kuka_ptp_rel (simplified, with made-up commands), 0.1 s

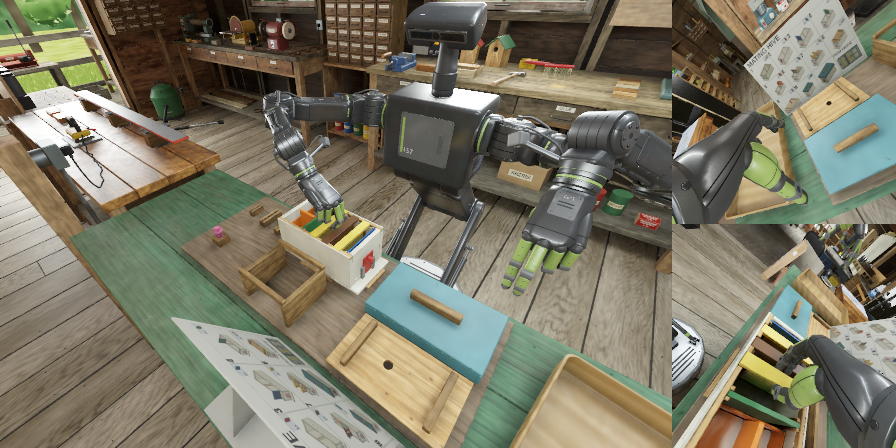R joints 99 41 -93 99 117 -60 -36, 456 -73 138, 1 0 -100, 4 100 0, 19, tips 15 28 124, 24 62 125, 6 63 125, -9 41 61, -21 40 55. L joints 101 76 -70 110 -97 87 -147, 451 365 252, 0 0 -100, -100 1 0, 96, tips 15 12 123, 24 -105 124, 6 -106 125, -10 -40 69, -21 -38 65. Torso joints 348. Base. Camera 917 359 646, -58 -51 -63, -64 77 -4

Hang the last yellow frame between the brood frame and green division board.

R: GRIP(4.1)
